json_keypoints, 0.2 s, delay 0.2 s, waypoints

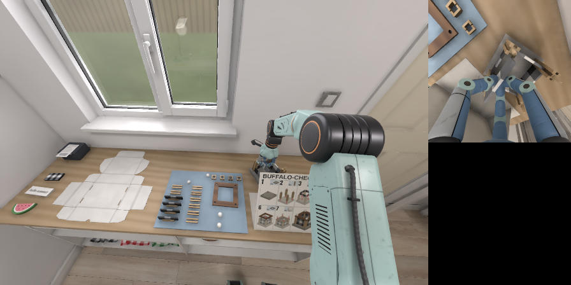R 571 -35 151, -1 -1 -100, 42 -91 1, 0, tips 0 -11 145, 4 5 145, -6 5 144. Base. Camera 55 215 790, 73 5 -69, 6 -100 0
{"arm": {"points": [572.2, -33.5, 271.0, 567.3, -25.5, 150.9, 575.7, -43.7, 151.0], "thumb": [0.0, -10.5, 144.9], "index": [3.6, 4.7, 145.0], "middle": [-5.5, 4.8, 143.9]}, "base": [0.0, 0.0, 0.000]}

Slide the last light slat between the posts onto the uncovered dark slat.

{"arm": {"points": [570.2, -33.4, 260.0, 556.0, -3.5, 139.6, 585.6, -65.5, 140.4], "thumb": [0.0, 23.6, 118.0], "index": [-32.8, -19.7, 99.5], "middle": [31.1, -17.4, 101.7]}, "base": [-0.1, 0.2, 0.000]}
